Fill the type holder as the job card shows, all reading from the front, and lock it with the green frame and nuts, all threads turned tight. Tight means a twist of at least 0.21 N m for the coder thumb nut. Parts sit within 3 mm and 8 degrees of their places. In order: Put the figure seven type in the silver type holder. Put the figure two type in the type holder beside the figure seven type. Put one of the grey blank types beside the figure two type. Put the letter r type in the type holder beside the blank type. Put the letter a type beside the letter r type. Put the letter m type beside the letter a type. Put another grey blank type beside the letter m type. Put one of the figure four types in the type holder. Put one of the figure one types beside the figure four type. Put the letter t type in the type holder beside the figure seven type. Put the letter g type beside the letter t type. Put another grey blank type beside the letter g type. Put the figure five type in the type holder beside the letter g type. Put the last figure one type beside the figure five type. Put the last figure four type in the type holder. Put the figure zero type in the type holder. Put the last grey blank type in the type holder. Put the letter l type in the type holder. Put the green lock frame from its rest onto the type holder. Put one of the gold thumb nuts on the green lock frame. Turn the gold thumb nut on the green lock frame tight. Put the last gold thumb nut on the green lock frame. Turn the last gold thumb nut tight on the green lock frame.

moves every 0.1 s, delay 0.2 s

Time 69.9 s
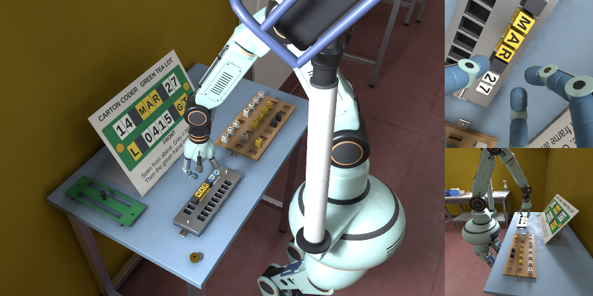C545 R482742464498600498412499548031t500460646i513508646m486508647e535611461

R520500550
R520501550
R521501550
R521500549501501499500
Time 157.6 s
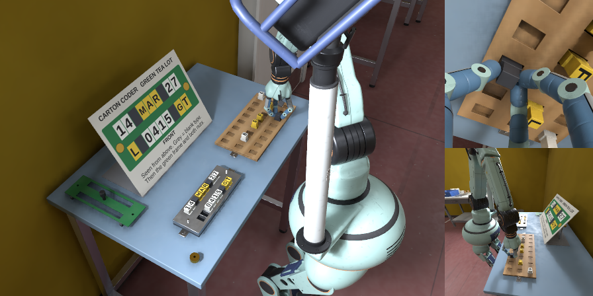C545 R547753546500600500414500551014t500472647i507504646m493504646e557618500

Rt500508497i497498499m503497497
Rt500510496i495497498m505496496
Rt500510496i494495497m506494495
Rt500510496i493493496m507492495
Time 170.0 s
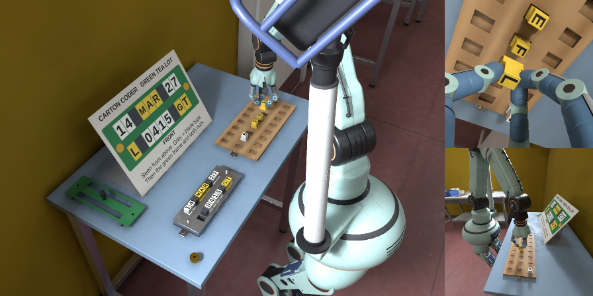C545 R531740544500600500414499551011t500475647i507504646m494504646e555614492

R477500451
R477500451
R478500453
R478499452
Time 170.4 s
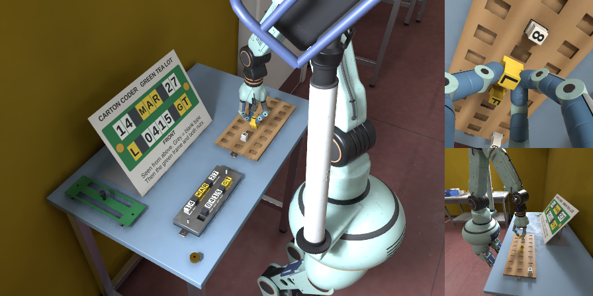C545 R522740522500600501414500551011t500475647i507504646m494504646e553609481

R478500452
R477500452
R477500452
R477500452
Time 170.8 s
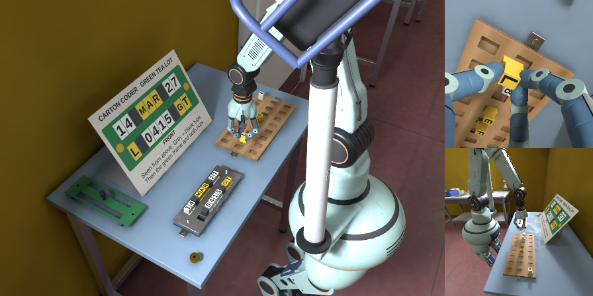C545 R512740501500600501414500551011t500475647i507504646m494504646e552607472

R477500452
R477500451
R477500451
R476500451
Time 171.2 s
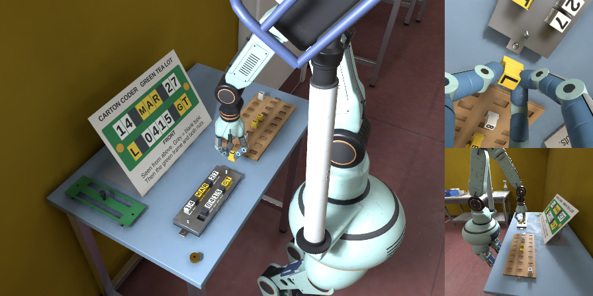C545 R502740480500600501414500551011t500475647i507504646m494504646e549606465

R476501452
R477501451
R477500451
R477500451
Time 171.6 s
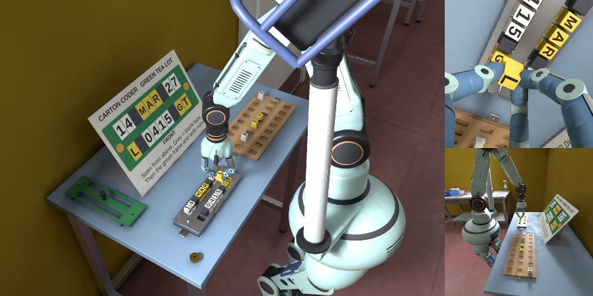C545 R493740459500600501414500551011t500475647i507504646m494504646e544607460

R478501455
R480503459
R486507472499500501500
R492511485
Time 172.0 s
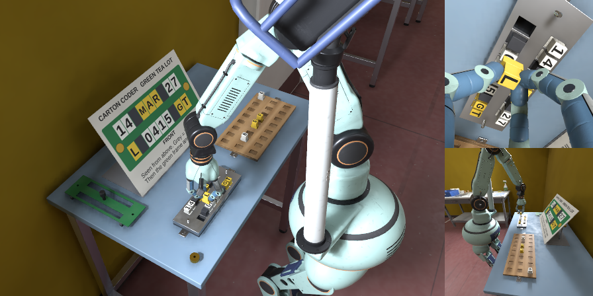C545 R483740438500600501414500551011t500475647i507504646m494504646e537610452

R496513494
R499514499
R500512500
R500508500
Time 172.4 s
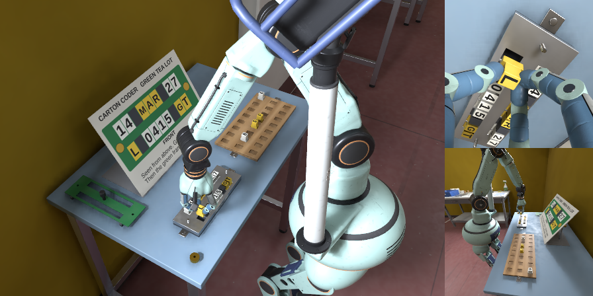C545 R480745432499600500414499551011t500475647i507504646m494504646e531613448

R500504500
hold
hold
hold
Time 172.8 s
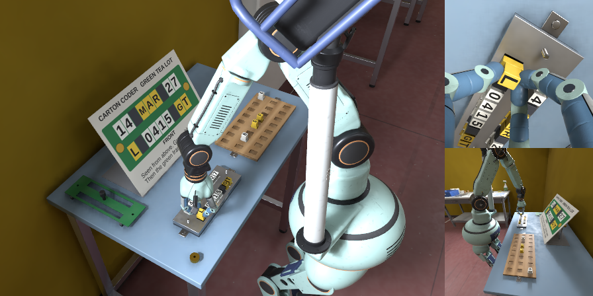C545 R480748432499600500414499551011t500475647i507504646m494504646e528615448

R500501500501501500500
R500502500502502501500
R500504500
R500505500
R500505500
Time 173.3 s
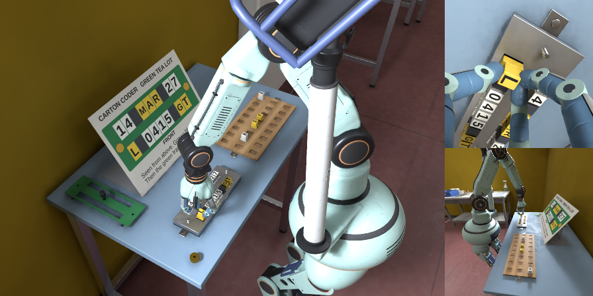C545 R480749432498600502415498553011t500475647i507504646m494504646e528615447

R500505500
R500506500t500501500i498499499m501499499
R500506500t500502500i497498498m501498498
R500504500i496497497m501497497
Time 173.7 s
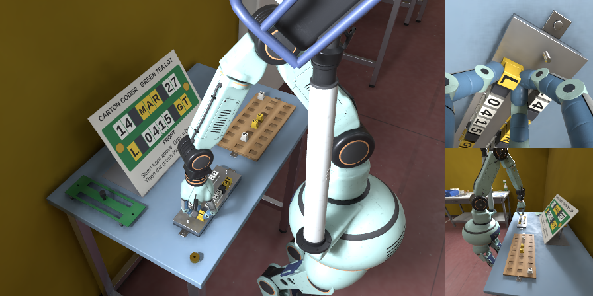C545 R480751432498600502415498553011t500475647i507504646m494504646e526616447

Rt500505499i495497497m503496496
Rt500507498i498498499m502498499
Rt500509497i497498499m503498500
Rt500503497i501500499m500500499
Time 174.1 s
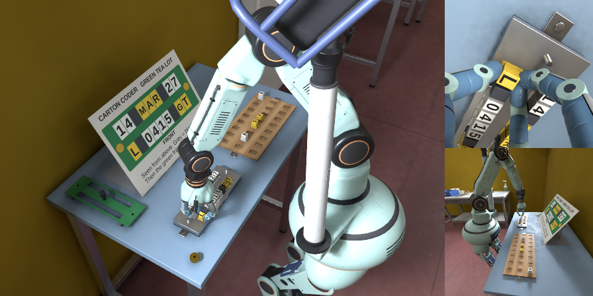C545 R480752432498600502415498553012t500473648i506504646m493504645e525617447

Rt500489499i507503500m493503500
Rt500489499i507502500m493502500
Rt500487499i508501499m492501499
Rt500488500i504502500m495502500
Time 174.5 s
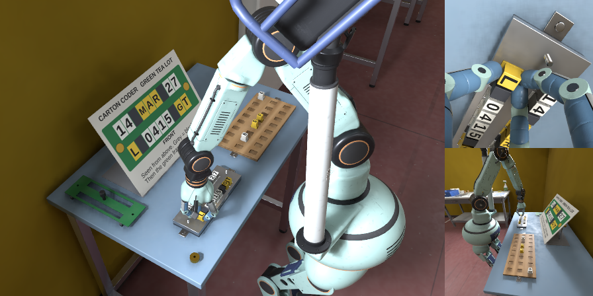C545 R480752432498600502415497553019t500470646i509506646m491506645e525617447

Rt500495500i501501500m499501500
Rt500499501i499501501m501501501
Rt500503501i499500501
hold
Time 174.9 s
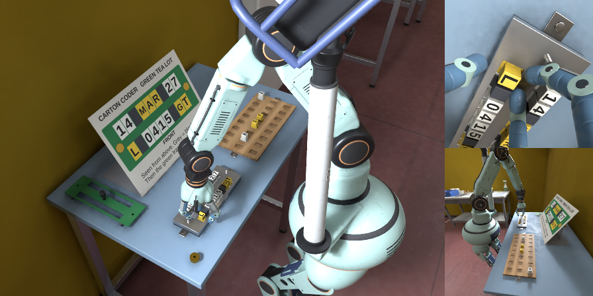C545 R480752432498600502415497553034t500458646i514508646m485508646e525617447

hold
hold
R500488500t500506500i505503501m495503501
R499475500t500511500i511507500m489507501
R496461501500501500500
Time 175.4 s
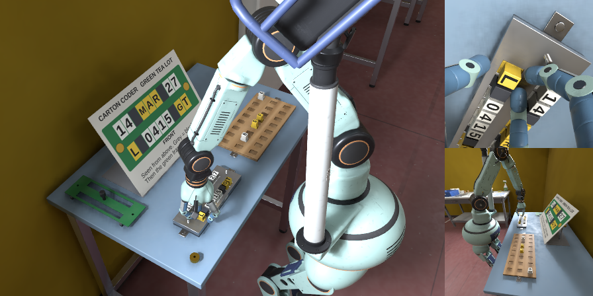C545 R480752432498600502415497553031t500460647i513508646m486508646e525617447

R490454501500502500500
R478457502500505499500
R466467503500507499500
R458482504500508499500
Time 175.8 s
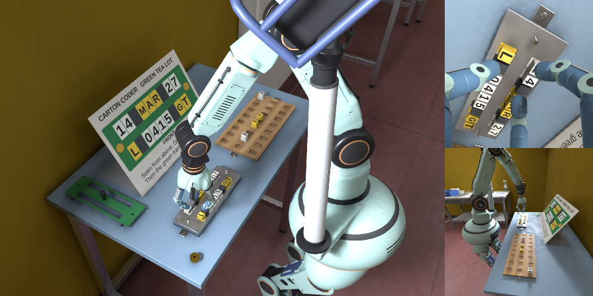C545 R478737432498600502416497554040t500471647i523514646m476514647e535610449

R455495505500509500500
R454500506500509500500
R455501505500509500500
R455501505500509501500
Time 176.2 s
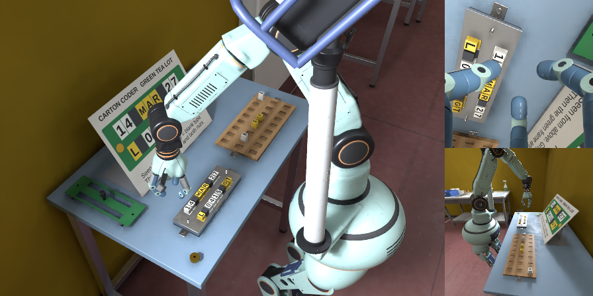C545 R464727433499600501422498562041t500471647i524514646m475514647e529614449

R455501505500509501500
R456501505499509500500
R456501505499508500500
R455501505500508501500
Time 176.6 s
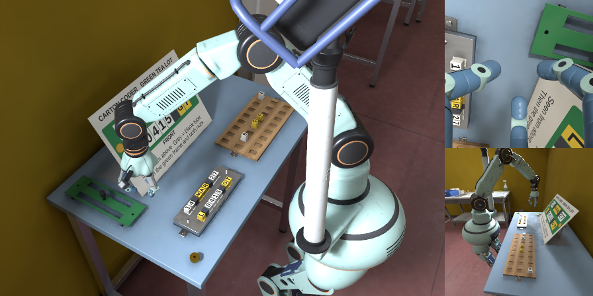C545 R444727435500600501431499572041t500471647i524514646m475514647e516624448

R455501504500509501500
R457501504500509501500
R458501505500508501500
R468501504500506501500
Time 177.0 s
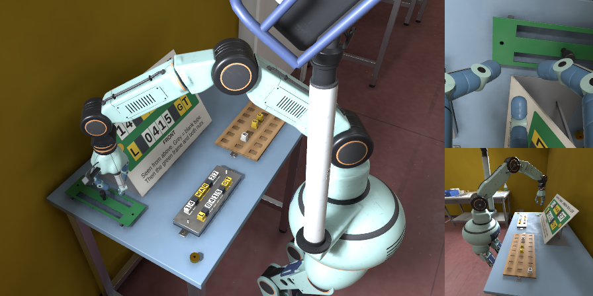C545 R421727438501600500443500582041t500471647i524514646m475514647e503638448

R480501502500504501500
R490499500
hold
R499500500
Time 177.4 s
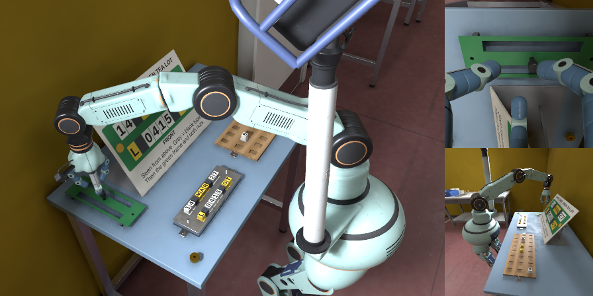C545 R407727439500600500451500587041t500471647i524514646m475514647e493655447

hold
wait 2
R501500500500501500500
R501501501500505500500
R500504504500512500500
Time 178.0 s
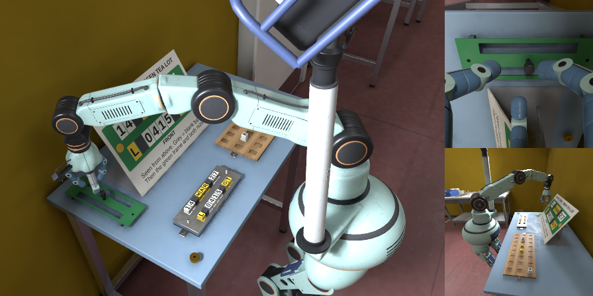C545 R406727439500600500451500587041t500471647i524514646m475514647e492657446

R500512509500528500500
R500520513500543500500
R500525516500550500500
R501526515500550500500
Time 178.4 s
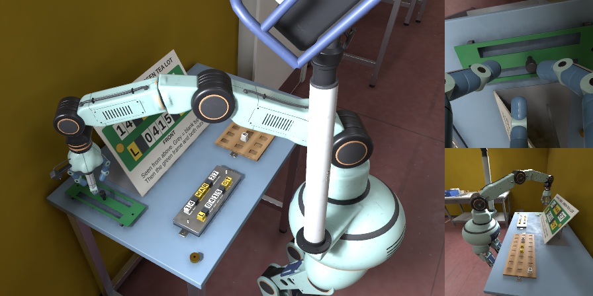C545 R407730441500600500473500596041t500471647i524514646m475514647e492657447

R501521511500539500500
R501515508500527500500
R500507504500513500500
hold
